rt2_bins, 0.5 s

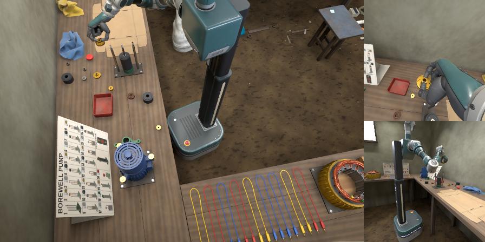R 458 -248 1123, 21 45 -87, 90 -44 -1, 5, tips 18 33 106, 19 60 108, 7 45 62, -10 43 56, -22 42 51. Base. Camera 497 675 2036, -21 -38 -90, -90 43 3

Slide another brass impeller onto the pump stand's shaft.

0 128 128 128 128 128 128 255 128 128 128 128 128 128 128 128 128 128 128 128 128 128 128 122 91 89
